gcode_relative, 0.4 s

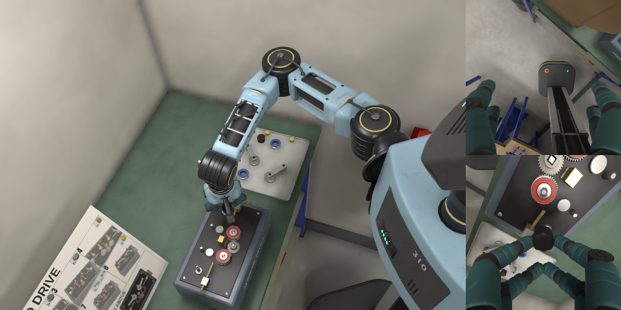R 400 -317 1043, 0 -21 -98, 100 0 -1, 20, tips 18 -18 131, 19 19 131, -19 6 127, -19 -6 127. L 379 162 1217, 0 0 -100, 0 -100 0, 112, tips 19 66 131, 19 -66 131, -19 -66 131, -19 66 131. Base. Camera 419 208 1978, -7 -57 -82, -96 25 -10

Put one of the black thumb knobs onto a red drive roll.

T1 G91 G1 X-0.7 Y22.9 Z-18.8 A0.4 B-0.2 C-7.1 S5.7
T2 G91 G1 X0.1 Y0.9 Z-0.2
